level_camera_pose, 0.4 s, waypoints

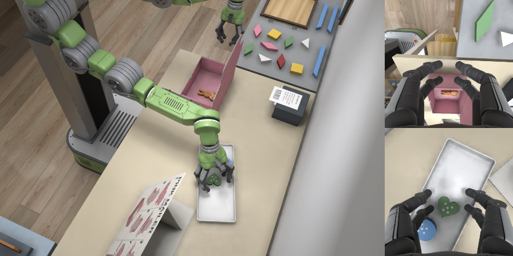R 108 1140 499, 17 92 -36, -90 0 -43, 65, tips 19 -41 147, 18 40 147, -18 41 147, -18 -40 147. L 176 1069 1116, -8 98 -19, 93 0 -38, 24, tips 18 20 146, 18 -20 147, -18 -20 147, -18 19 147. Base. Camera 1179, 2 85 53, 100 -2 0
R527785375517592464410500457065t500500500i500500500m500500500r500500500 L544767529492598481593500462024t500500500i500500500m500500500r500500500 B500500500

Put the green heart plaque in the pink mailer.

R527789375517592464410500457065 Lm500499500 B501500500
